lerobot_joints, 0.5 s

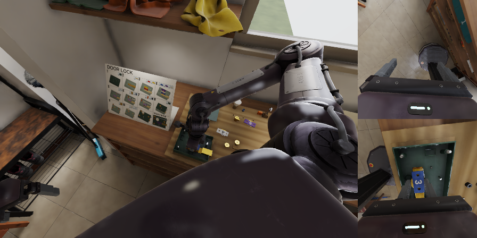R joints 90 60 -125 126 -60 -20 -70, 313 -235 68, 0 0 -100, 64 -77 0, 35. L joints -11 120 10 136 -67 18 146, 333 311 264, 0 0 -100, 0 -100 0, 110. Torso joints 800. Base. Head -30 56. Camera 117 -36 700, 49 -29 -83, -50 -86 0
{"right_j1.pos": 89.6, "right_j2.pos": 60.0, "right_j3.pos": -124.8, "right_j4.pos": 125.5, "right_j5.pos": -60.1, "right_j6.pos": -20.0, "right_j7.pos": -69.8, "right_grip.pos": 32, "left_j1.pos": -11.0, "left_j2.pos": 119.7, "left_j3.pos": 10.3, "left_j4.pos": 136.4, "left_j5.pos": -66.6, "left_j6.pos": 18.1, "left_j7.pos": 145.8, "left_grip.pos": 100, "t1.pos": 800.3, "forward.pos": 0.0, "left.pos": 0.0, "turn_left.pos": 0.0, "pan.pos": -30.2, "tilt.pos": 55.5}

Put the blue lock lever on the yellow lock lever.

{"right_j1.pos": 88.7, "right_j2.pos": 59.6, "right_j3.pos": -125.0, "right_j4.pos": 124.7, "right_j5.pos": -59.3, "right_j6.pos": -20.3, "right_j7.pos": -70.1, "right_grip.pos": 22, "left_j1.pos": -11.0, "left_j2.pos": 119.7, "left_j3.pos": 10.3, "left_j4.pos": 136.4, "left_j5.pos": -66.6, "left_j6.pos": 18.1, "left_j7.pos": 145.8, "left_grip.pos": 100, "t1.pos": 800.3, "forward.pos": -0.1, "left.pos": 0.0, "turn_left.pos": 0.0, "pan.pos": -30.1, "tilt.pos": 55.5}
